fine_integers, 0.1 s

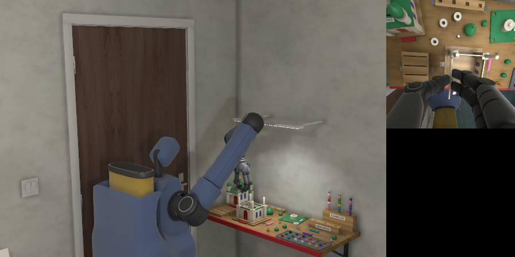R 752 -16 183, 2 -8 -100, -5 -100 8, 0, tips 0 -11 176, 15 9 178, -15 9 178. Base. Camera -1580 -1869 1049, 71 69 -16, 70 -72 -1
75157,-1570,18345,30631,-703,395,0,0,-1110,17575,1517,930,17755,-1517,894,17773,0,0,0

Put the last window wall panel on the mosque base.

75160,-2008,18221,30703,-694,96,0,0,94,17061,1517,-17,17354,-1517,-103,17363,-14,4,3
